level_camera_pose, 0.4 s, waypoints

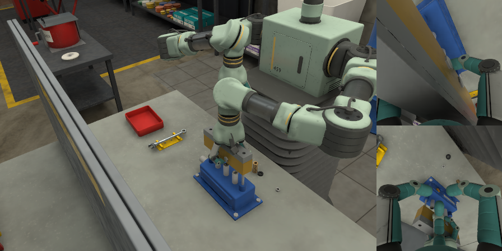R 108 559 840, 0 100 0, 75 0 -66, 27, tips 0 -21 133, 19 11 133, -18 11 132. L 78 643 665, 0 100 0, -83 0 -55, 29, tips 0 22 133, 19 -11 133, -19 -13 134. Base. Camera 777, -4 60 80, 100 7 0
R527640460500600500575500434027t500500500i500500500m500500500 L519661416500600500417500445029t500500500i500500500m500500500 B500500500

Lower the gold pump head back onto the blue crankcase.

R527640460500600500575500434026m501500500 L519659416500600500417500445013t500498498i499502498m502507494
